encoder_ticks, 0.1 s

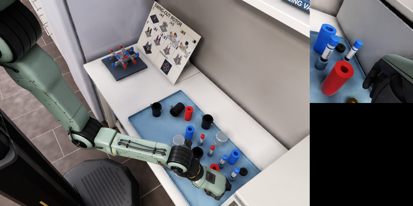R joints 55 8 91 1 -60 -2, 423 -451 41, 2 -3 -100, 60 -80 4, 26, tips 22 25 129, 23 87 131, 8 52 89, -13 48 80. Torso joints 684. Base. Camera 91 -565 949, 36 51 -79, 81 -59 -2
2675,2138,3084,2062,1367,2022,26,22,25,129,23,87,131,8,52,89,-13,48,80,684,0,0,2048

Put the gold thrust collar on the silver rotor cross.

2679,2133,3035,2073,1424,2016,24,22,26,129,22,85,131,8,52,89,-13,48,80,684,0,0,2048
